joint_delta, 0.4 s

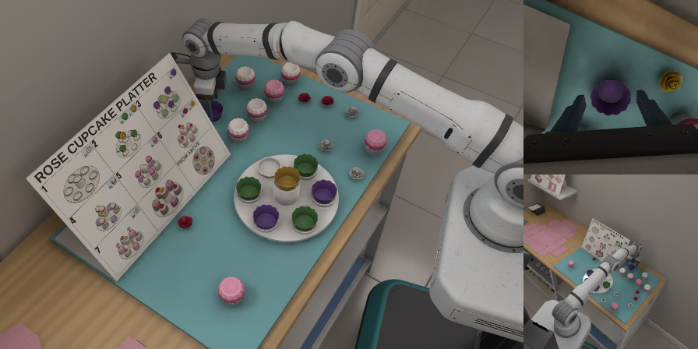R joints 13 73 38 -1 70 -25, 791 -176 49, -1 -1 -100, 21 -98 1, 73. Torso joints 580. Camera 325 736 1096, 20 -56 -80, -95 -32 -1

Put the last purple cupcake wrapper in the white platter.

R500512499500488500500
